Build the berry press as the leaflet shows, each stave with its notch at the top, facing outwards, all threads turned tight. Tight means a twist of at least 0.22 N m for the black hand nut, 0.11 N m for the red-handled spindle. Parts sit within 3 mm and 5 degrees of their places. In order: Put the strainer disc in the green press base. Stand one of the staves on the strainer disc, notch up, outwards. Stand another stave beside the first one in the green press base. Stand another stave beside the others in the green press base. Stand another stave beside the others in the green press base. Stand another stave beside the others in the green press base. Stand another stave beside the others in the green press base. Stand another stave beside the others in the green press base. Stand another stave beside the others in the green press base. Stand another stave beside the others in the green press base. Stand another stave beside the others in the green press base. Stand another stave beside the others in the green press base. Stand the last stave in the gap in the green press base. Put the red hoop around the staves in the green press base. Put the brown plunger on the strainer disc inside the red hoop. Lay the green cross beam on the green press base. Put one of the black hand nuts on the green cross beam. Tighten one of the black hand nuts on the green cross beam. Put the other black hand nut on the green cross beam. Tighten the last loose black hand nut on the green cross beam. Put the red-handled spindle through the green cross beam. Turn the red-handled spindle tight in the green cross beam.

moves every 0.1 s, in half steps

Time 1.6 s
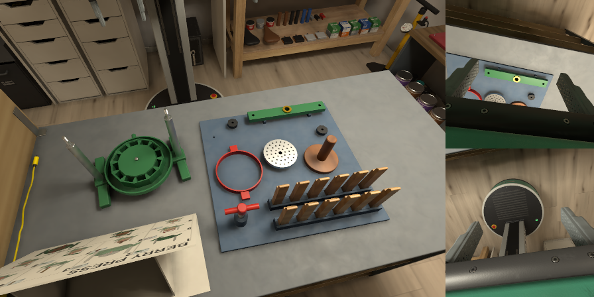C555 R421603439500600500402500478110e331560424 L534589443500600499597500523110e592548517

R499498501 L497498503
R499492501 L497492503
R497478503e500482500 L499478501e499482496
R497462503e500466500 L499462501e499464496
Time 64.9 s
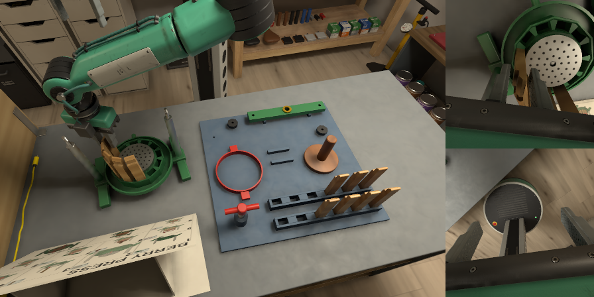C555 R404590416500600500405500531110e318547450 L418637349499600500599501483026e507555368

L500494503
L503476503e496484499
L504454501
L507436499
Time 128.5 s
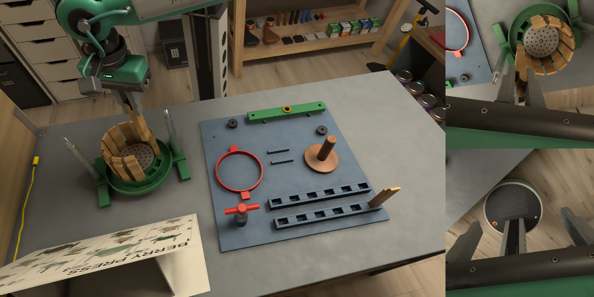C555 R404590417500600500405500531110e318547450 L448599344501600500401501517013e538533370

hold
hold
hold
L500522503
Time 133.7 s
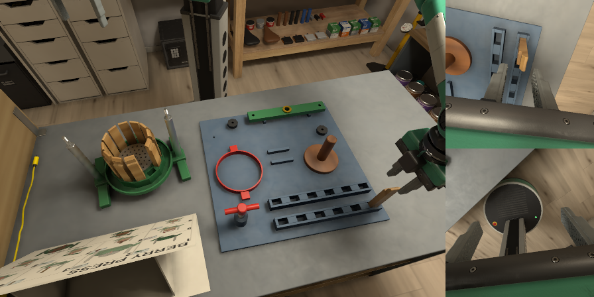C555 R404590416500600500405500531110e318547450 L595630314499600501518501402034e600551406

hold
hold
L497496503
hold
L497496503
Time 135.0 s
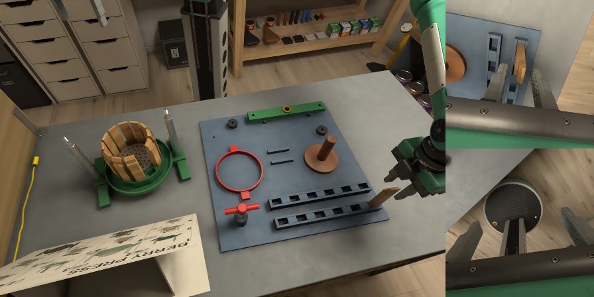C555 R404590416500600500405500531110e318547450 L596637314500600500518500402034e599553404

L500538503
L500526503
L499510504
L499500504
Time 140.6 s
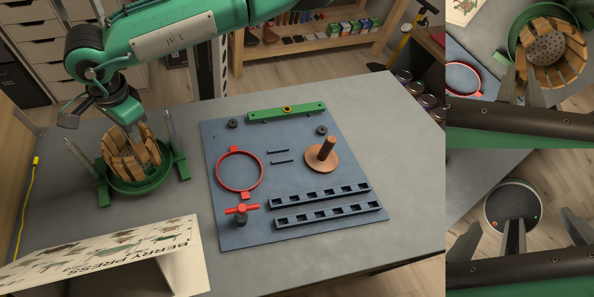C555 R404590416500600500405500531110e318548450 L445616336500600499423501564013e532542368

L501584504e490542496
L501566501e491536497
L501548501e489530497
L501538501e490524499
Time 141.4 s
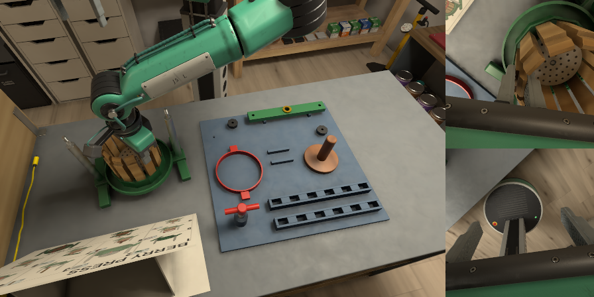C555 R404590416500600500405500531110e318547450 L445636336500600499423501564013e530553367

hold
hold
L501502501
L501502501500500500513
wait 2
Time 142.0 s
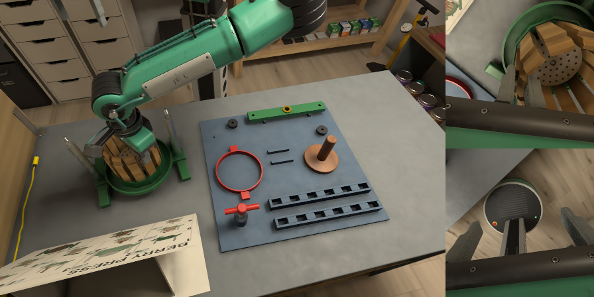C555 R404590417500600500405500531110e318547450 L445636336500600499423501564013e530553367

hold
hold
hold
L501494504
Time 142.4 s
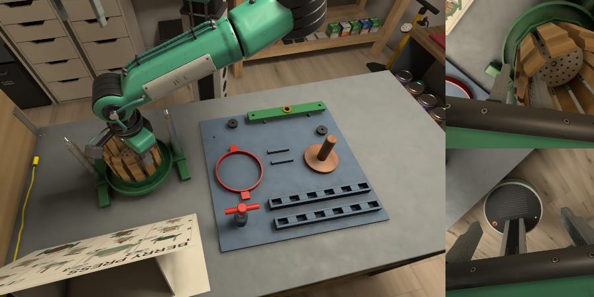C555 R404590416500600500405500531110e318547450 L445637336500600499423501564026e530554367

L500476503
L501458501
L504438501
L511430500500498500500e507464501
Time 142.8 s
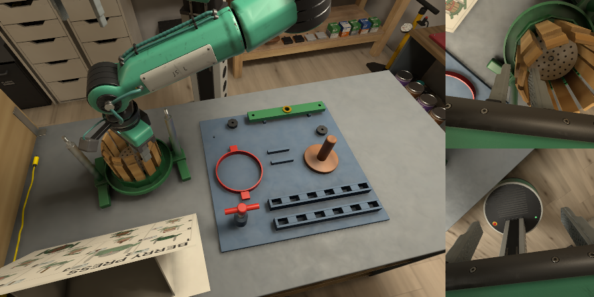C555 R404590416500600500405500531110e318547450 L445629336500600499423501564026e531550367

L535442495500494500500
L565466497500488500522
L593490502500474500500
L612508512501458499500e591496522
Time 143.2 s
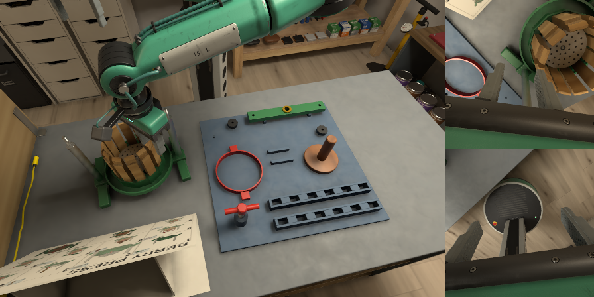C555 R404590417500600500405500531110e318548450 L457621336500600498417501556048e544545369

L619524524503450500500
L615534537501448501500
L605544550500450500500
L597552559501448499500e584518540
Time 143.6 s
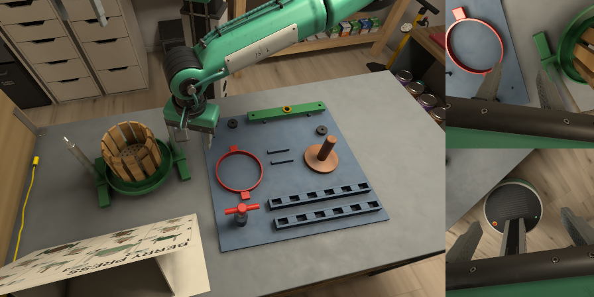C555 R404590417500600500405500531110e318548450 L482628343500600499402500521048e566547377

L587560569501448499500e572520540
L576564574501450499500e567526540
L559566569500458500500e550528532
L540560556500470500500
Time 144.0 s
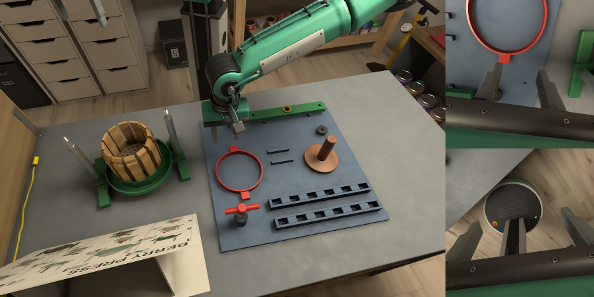C555 R404590417500600500405500531110e318548450 L499642357500600499401500485048e581552386

L523552539501484499500
L509538520500494500500
L503520508
hold
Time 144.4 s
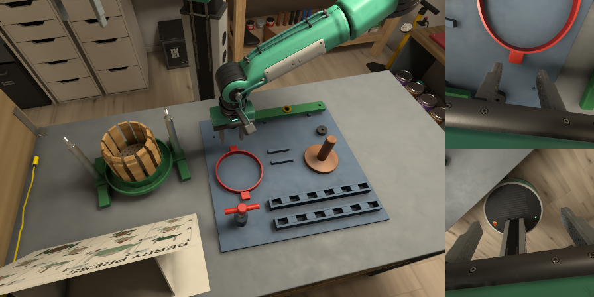C555 R404590416500600500405500531110e318548450 L502651362500600500403500477048e583556388

L500498503
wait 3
L499498501
L496498501
hold
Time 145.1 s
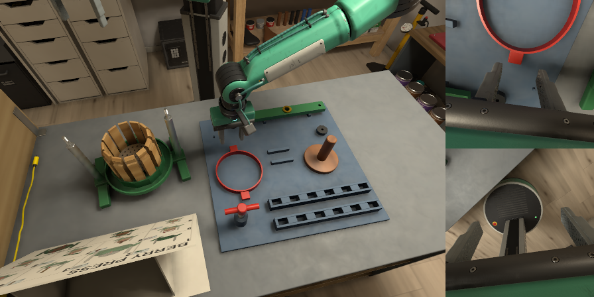C555 R404590416500600500405500531110e318548450 L502651362500600500403500478048e583556388

hold
hold
L507516504500504500500
L513534504500508500500
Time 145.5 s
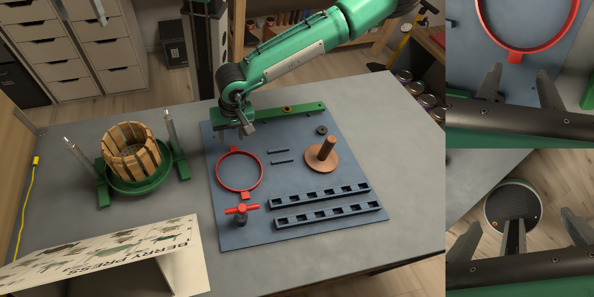C555 R404590416500600500405500531110e318548450 L502653362500600500402500479048e583557388

L511548503500508500500
L506550500500506500500
L503544503
L500530503
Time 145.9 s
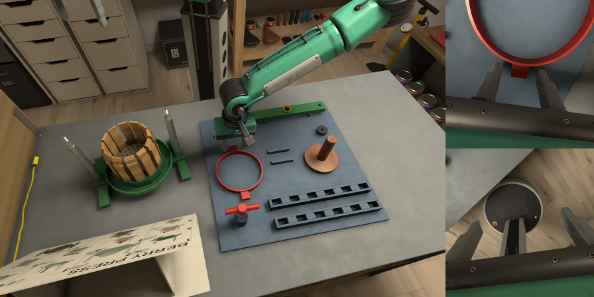C555 R404590416500600500405500531110e318548450 L504663362500600500401500483048e581561387

L500514503
hold
hold
L500498503500500500465
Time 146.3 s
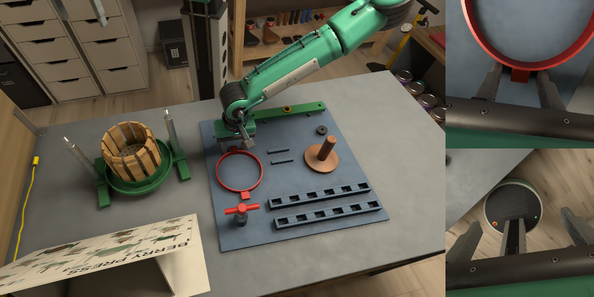C555 R404590416500600500405500531110e318548450 L504665362500600500401500483048e581562387

hold
L499498501
hold
hold
hold
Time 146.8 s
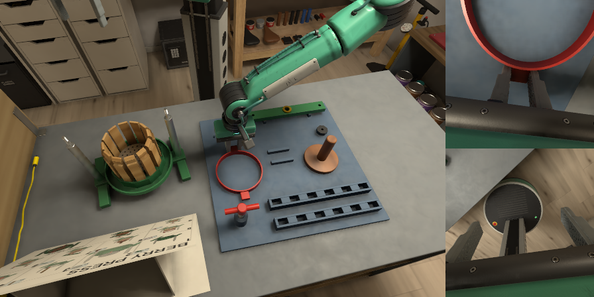C555 R404590416500600500405500531110e318548450 L504665362500600500401500483023e580562387

L500476503e499488499
L499452501e504476501
L494422494e511466506
L487400487e506462503
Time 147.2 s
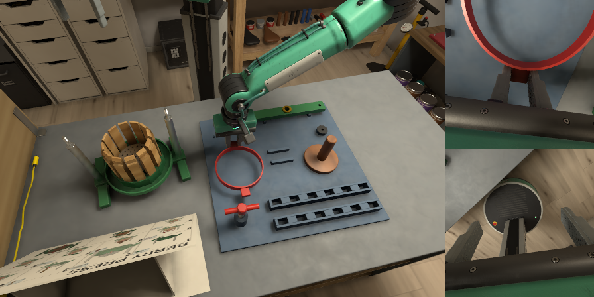C555 R404590416500600500405500531110e318548450 L503656361500600500401500483023e582558388

L470388473499498499500e491460489
L453388459499496499500e469458478
L432396450499494499500e445458462
L418408447500492500500
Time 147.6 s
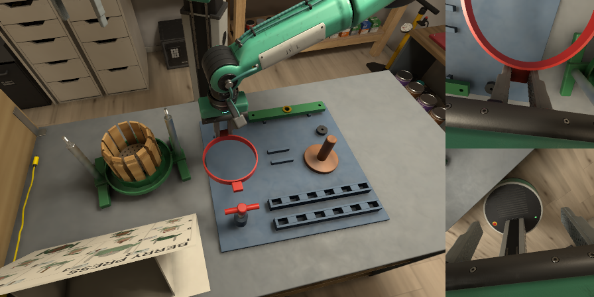C555 R404590416500600500405500531110e318548450 L494633354500600500402500480023e577549384

L403422450500492500500
L394438460497492500500
L381448473497492500500e394476454
L375460490497492500500e384480459
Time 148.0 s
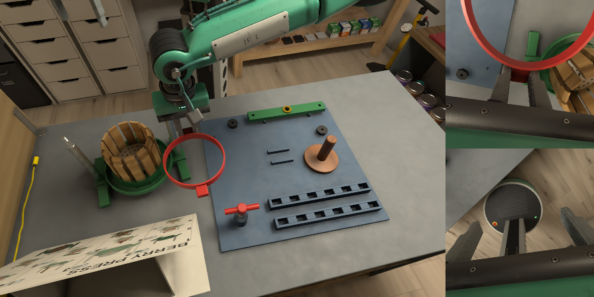C555 R404590416500600500405500531110e318547450 L471619344500600501403500474023e558543374

L374474511497492500500e385490466
L376484529499492501500e391496474
L380496551499494501500e388502480
L390506563499494501500e395506487
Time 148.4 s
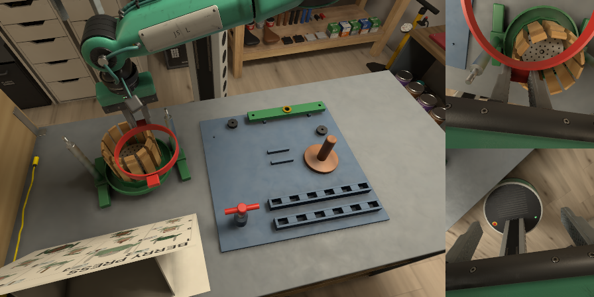C555 R404590416500600500405500531110e318547450 L444616350500600500405501468023e534541368

L407516572499494501500e409510492
L426522570e425516496
L451524556500498500500e445514499
L475522534
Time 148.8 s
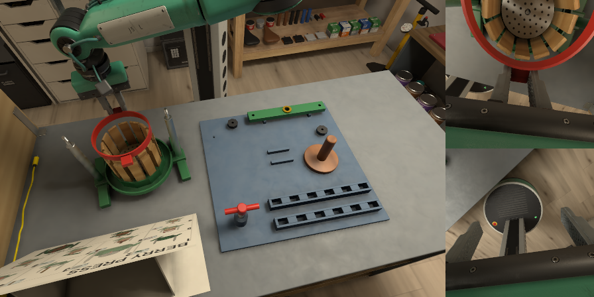C555 R404590417500600500405500531110e318547450 L427621364500600500406500466023e518543367

L493512516
hold
L504498501
hold
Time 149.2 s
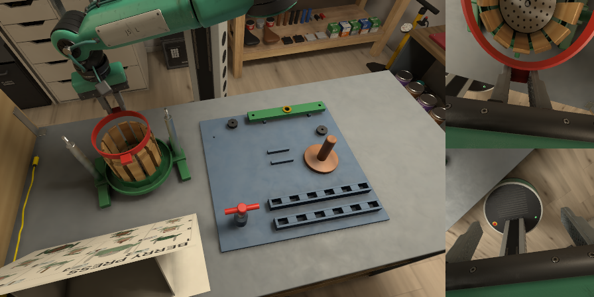C555 R404590416500600500405500531110e318547450 L426623366500600501406500465023e516544367

L501498501497500500500
hold
L503502503
L504512501500502500500
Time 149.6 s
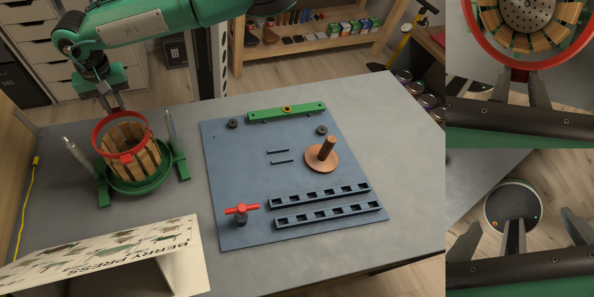C555 R404590417500600500405500531110e318547450 L425623366500600500406500465023e516544367

L506522500
L503524500500500500500
L501524501
L501522501
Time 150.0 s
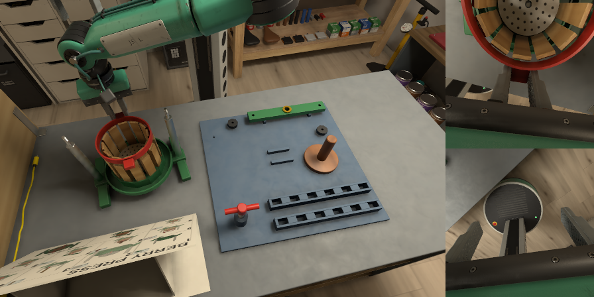C555 R404590416500600500405500531110e318547450 L426629365500600501406500466023e516548367

L501516501
L501506501
hold
hold
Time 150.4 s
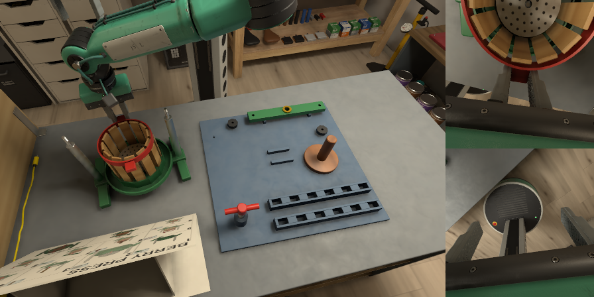C555 R404590417500600500405500531110e318547450 L426631366500600500406500466023e516549367

hold
L504498501
L506498500499500499500
hold
hold
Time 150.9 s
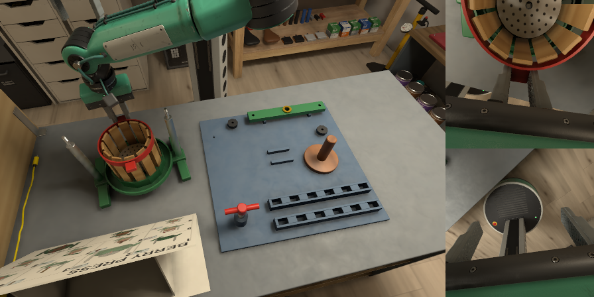C555 R404590417500600500405500531110e318548450 L426631365500600500406500466023e516549367

hold
L504500501500500500525
hold
hold
hold
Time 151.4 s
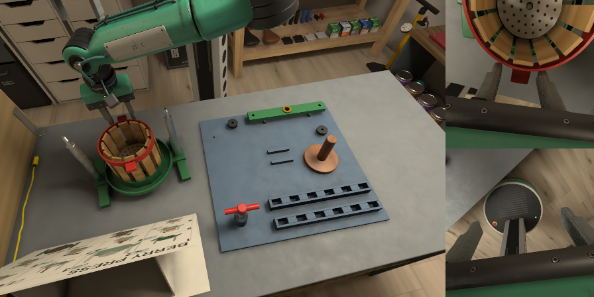C555 R404590417500600500405500531110e318548450 L426631365500600500406500466048e516549367

L500486503
L500466503
L509452503
L523446508e524468501
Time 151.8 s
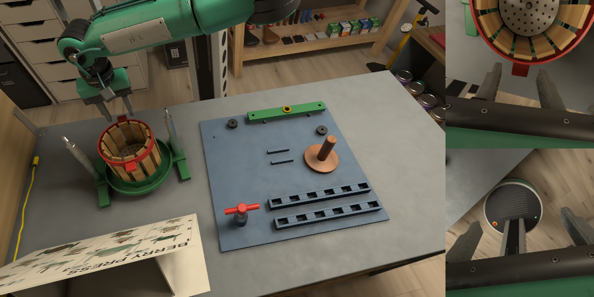C555 R404590417500600500405500531110e318547450 L427626365500600500406500466048e518546367

L552452515e548466502
L586468520e582476505
L613484522500498500507e608488510
L627494519e620496517
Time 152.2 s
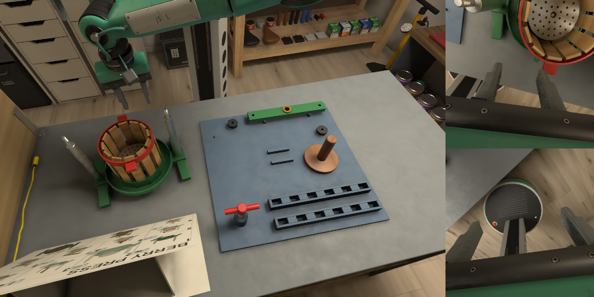C555 R404590417500600500405500531110e318548450 L443619369500600499406500465054e534540368

L634500514500496500500e625498527
L633506510e622502536
L632510506501498499500e626510546
L630510499501498499500e621510554
